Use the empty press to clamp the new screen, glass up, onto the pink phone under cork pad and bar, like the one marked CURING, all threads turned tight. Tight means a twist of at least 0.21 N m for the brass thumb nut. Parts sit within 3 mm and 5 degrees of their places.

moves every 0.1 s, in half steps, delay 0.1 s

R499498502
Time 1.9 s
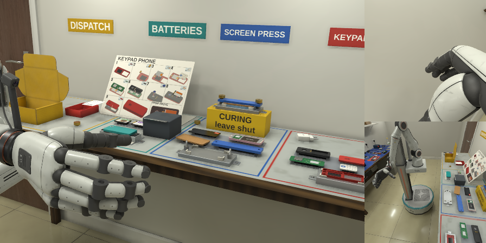C516 R479553391595512529529501404136t521485675i530648677m506649678r482650673l460647646e384464454

B498497500
B494491500
R502500501 B488481500
B482472500
B476464500
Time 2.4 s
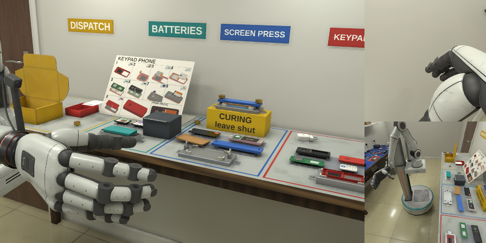C516 R485553385595512529529501404136t521484675i530648677m506649678r482650673l460647646e390464447

B471458500
B468452499
B466449499
B465447500
B463445500
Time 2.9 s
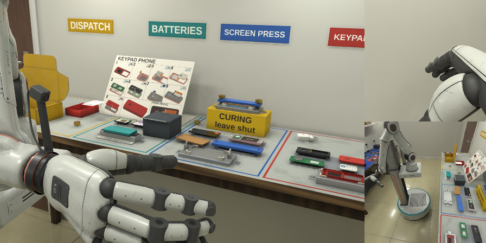C516 R507553361595512529529501404136t521484675i530648677m506649678r482650673l460647646e412464424

B465447500
B467449500
B469453500
B473460500
B478467500
